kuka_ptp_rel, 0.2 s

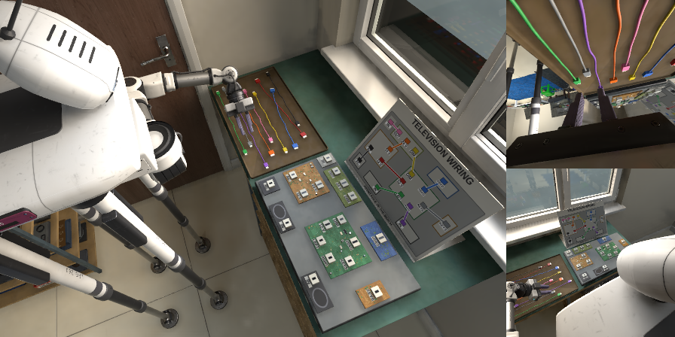R joints -103 90 101 109 -134 -80 95, 540 193 72, -3 -73 -69, 100 -4 0, 26. Torso joints 598. Base. Camera 377 -591 1006, 11 54 -83, 93 -36 -11

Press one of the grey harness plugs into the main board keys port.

PTP_REL {A1 -0.23, A2 -1.95, A3 1.52, A4 0.04, A5 1.26, A6 1.21, A7 -0.27}
